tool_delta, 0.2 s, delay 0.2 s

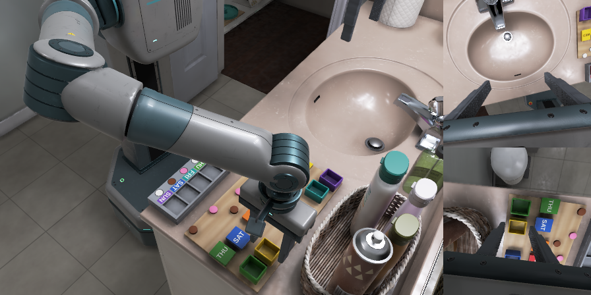R 92 675 347, 0 100 0, -76 0 65, 57. L 354 482 859, 0 100 0, -70 0 -71, 128. Camera 726, 0 74 67, 100 0 0

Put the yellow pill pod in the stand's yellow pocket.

R500500515 L500500500
